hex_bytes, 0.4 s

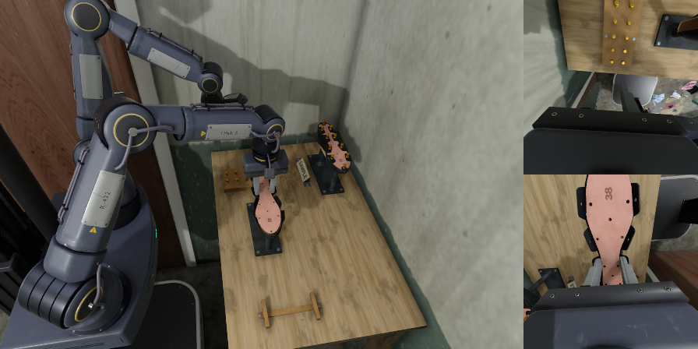R 17 699 641, 0 100 -1, -98 0 -19, 33. L -133 698 841, 0 100 0, 16 0 -99, 35. Base. Camera 869, 1 71 71, 100 -1 0

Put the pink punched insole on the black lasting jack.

80080C80F8177F6801906800800800800800800ADD800800800
